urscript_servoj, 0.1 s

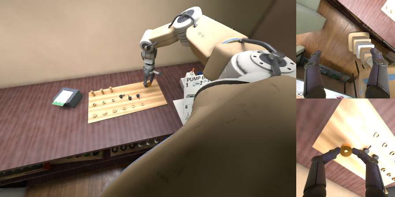R joints 89 46 -124 64 -57 13 16, 428 -471 895, 1 0 -100, -12 99 0, 26, tips 0 -20 145, 0 22 146. L joints 155 29 -133 96 -84 52 -131, 355 311 1280, 0 0 -100, 0 -100 0, 126, tips 0 75 146, 0 -74 147. Torso joints 606. Base. Head -48 53. Camera 67 -56 1466, 40 -44 -80, -74 -67 0
servoj([1.5503, 0.7960, -2.1599, 1.1198, -0.9967, 0.2306, 0.2790]) # right
rq_move(203) # right
set_thumb([0.000, -0.020, 0.145]) # right
set_index([0.000, 0.022, 0.146]) # right
servoj([2.7010, 0.4993, -2.3169, 1.6828, -1.4645, 0.9102, -2.2870]) # left
rq_move(0) # left
set_thumb([0.000, 0.075, 0.146]) # left
set_index([0.000, -0.074, 0.147]) # left
set_torso([0.606])
set_base([0.000, 0.000, 0.0000])
set_head([-0.8394, 0.9304])

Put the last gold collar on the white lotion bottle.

servoj([1.6356, 0.8898, -2.1470, 1.1095, -1.0978, 0.2643, -0.2354]) # right
rq_move(233) # right
set_thumb([0.000, 0.000, 0.137]) # right
set_index([0.000, -0.009, 0.132]) # right
servoj([2.6944, 0.5078, -2.3117, 1.6955, -1.4557, 0.8993, -2.2720]) # left
set_torso([0.609])
set_base([0.000, 0.000, 0.0002])
